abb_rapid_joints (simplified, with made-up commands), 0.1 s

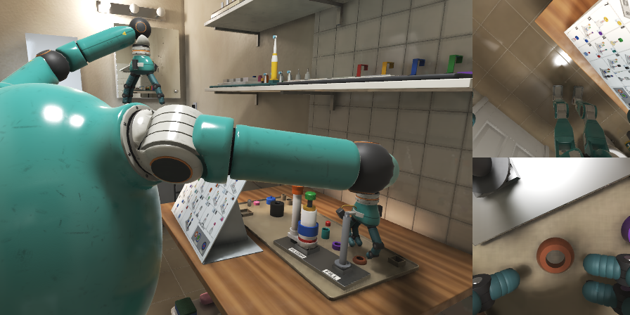R joints 49 77 -51 68 88 -77 -31, 455 -557 38, -1 -1 -100, 85 53 -1, 48, tips 0 -33 133, 12 32 131, -12 31 131. L joints 116 55 -67 71 -72 115 -43, 492 193 442, 0 0 -100, 0 -100 0, 126, tips 0 75 145, 12 -74 147, -12 -74 147. Torso joints 483. Base. Camera -388 -502 463, 91 35 -21, 36 -93 1
T_ROB_R: MoveAbsJ [49.3,77.2,-50.9,67.9,87.9,-77.1,-31.5], v10, fine, tool0;
T_ROB_R: g_MoveTo 47.6;
T_ROB_R: Set_thumb [0.0,-33.2,133.3];
T_ROB_R: Set_index [11.5,31.8,131.2];
T_ROB_R: Set_middle [-11.5,31.2,131.0];
T_ROB_L: MoveAbsJ [115.5,55.4,-66.6,70.7,-72.1,115.1,-43.5], v10, fine, tool0;
T_ROB_L: g_MoveTo 126.1;
T_ROB_L: Set_thumb [0.0,75.1,145.5];
T_ROB_L: Set_index [11.5,-74.0,146.6];
T_ROB_L: Set_middle [-11.5,-74.0,146.5];
Set_torso [482.6];
Set_base [0.0,0.0,0.0];

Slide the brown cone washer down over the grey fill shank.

T_ROB_R: MoveAbsJ [49.3,77.2,-50.9,68.1,87.9,-77.1,-31.3], v10, fine, tool0;
T_ROB_R: g_MoveTo 48.1;
T_ROB_R: Set_thumb [0.0,-34.1,131.8];
T_ROB_R: Set_index [11.5,30.0,130.6];
T_ROB_R: Set_middle [-11.5,30.7,130.7];
Set_base [0.1,0.0,0.0];
